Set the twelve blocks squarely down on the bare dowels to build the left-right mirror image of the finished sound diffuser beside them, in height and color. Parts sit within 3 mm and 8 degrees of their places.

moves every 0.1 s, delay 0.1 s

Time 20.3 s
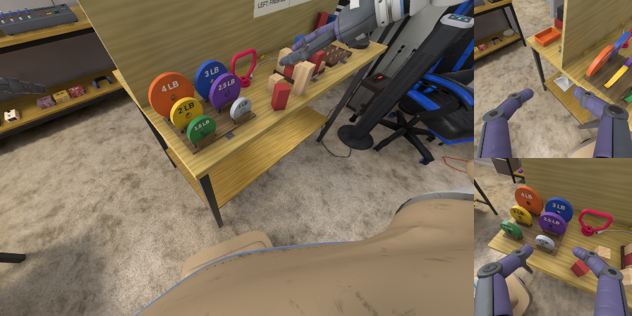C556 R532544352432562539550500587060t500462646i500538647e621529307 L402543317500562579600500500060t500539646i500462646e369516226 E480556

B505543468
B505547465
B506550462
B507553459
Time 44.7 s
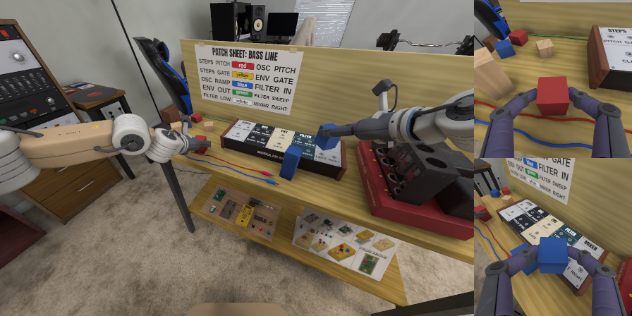C542 R565560345474555579595500531037t500473646i500527646e631526266 L464595381517554582598500479037t500527645i500473646e403543297 E500541

R507477501500505500500 L485476488500497500500
R509471502500507499500 L478471484500496500500
R510469502500508499500e492477500 L472468481500495500500
R510471501500507500500e492475495 L470467479500494500500e482479489
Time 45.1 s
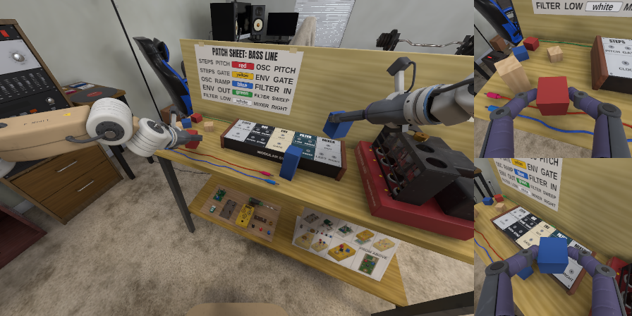C542 R569549346481555582597500523037t500473646i500527646e629521267 L456584376514554583599500484037t500527645i500473646e398538294 E500541

R508477501500506500500e494480496 L469466478500494500500
R506484500500504500500e495487498 L469465478499494500500
R503491500e497494500 L469466478499493500500
L469465478499493500500e487474483
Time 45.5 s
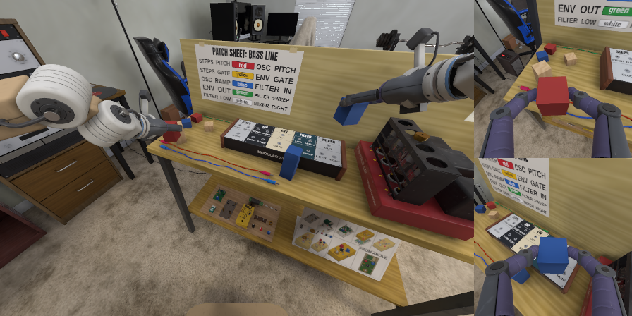C542 R573540347487555583599500516037t500473646i500527646e627512265 L443570367507554584600500492037t500527645i500473646e390529288 E500541

L469466478500494500500e488468479
L469467478500494500500e488465474
L469466478499493500500e490465472
L469467478499493500500e491468470
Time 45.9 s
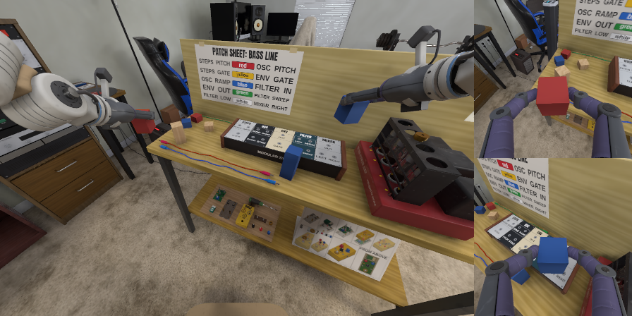C542 R573540347487555583599500516037t500473646i500527646e627512265 L431557359500553585600500500037t500527645i500473646e383516278 E500541

L471469479499494501500e492473470
L474472481499495500500e494478472
L481478486499496500500e497484478
L488485491500497500500e500489486
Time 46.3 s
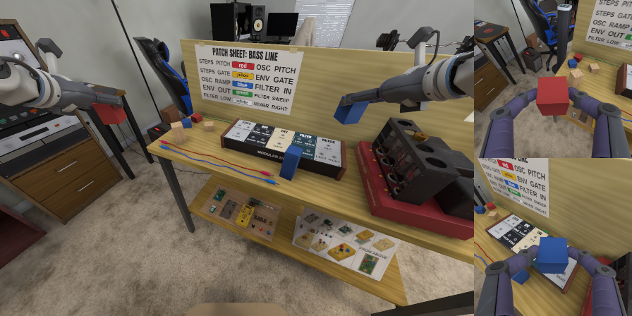C542 R573541347487555583599500516037t500473646i500527646e627512265 L418543350493554584600499509037t500527645i500473646e379504265 E500541

L494492495e501494493
hold
L500498499
hold
